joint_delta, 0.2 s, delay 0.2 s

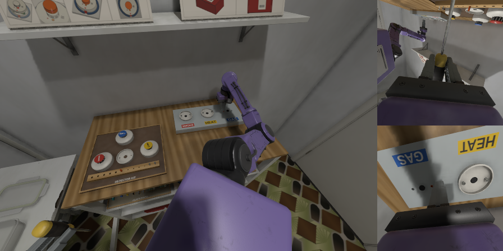R joints 138 130 71 85 -72 -134 57, 183 -734 87, 0 0 -100, 78 62 0, 0. L joints 79 74 76 122 14 -47 -103, 396 81 194, 0 -100 -6, 100 0 0, 29. Torso joints 804. Base. Head -62 49. Camera 86 -69 647, 30 -58 -76, -89 -46 0

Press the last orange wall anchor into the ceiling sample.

R428526456721580508706520 L498501500499501498498472 T501 B500500500
